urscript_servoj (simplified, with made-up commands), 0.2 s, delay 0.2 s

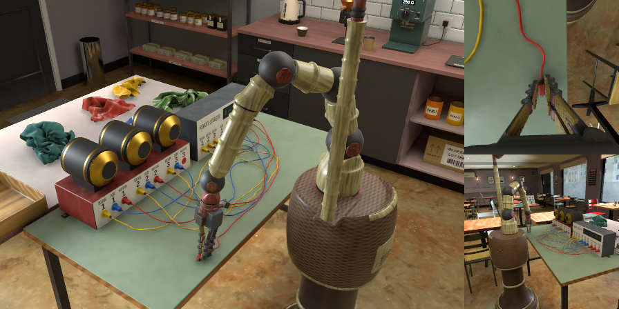R joints -56 15 46 96 19 16 -49, 299 449 23, 1 17 -98, -100 6 0, 13. Torso joints 307. Base. Camera -507 1333 1135, 53 -68 -51, -78 -62 1
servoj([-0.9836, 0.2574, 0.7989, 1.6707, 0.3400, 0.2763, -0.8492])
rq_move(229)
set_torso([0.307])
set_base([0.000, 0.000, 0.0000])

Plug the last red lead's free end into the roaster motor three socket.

servoj([-0.9695, 0.1848, 0.7502, 1.7302, 0.2886, 0.3264, -0.7737])
rq_move(255)
set_base([0.000, 0.000, 0.0001])
